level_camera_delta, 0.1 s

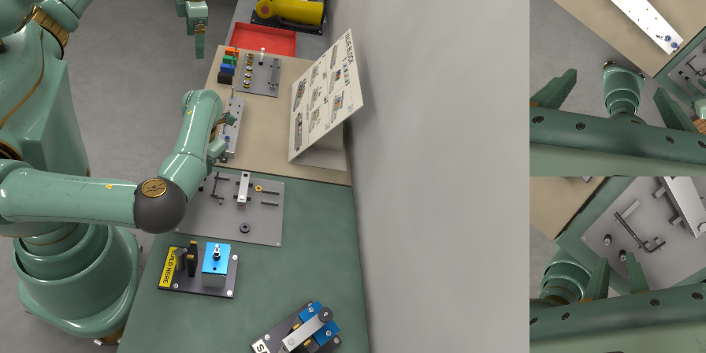R -73 712 604, 1 100 -1, 83 -1 -56, 24. L -127 507 883, 0 100 0, 33 0 -94, 110. Base. Camera 1653, 10 76 64, 99 -13 0

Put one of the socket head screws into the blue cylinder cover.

R497520519501491499500 L500500500 B500500500
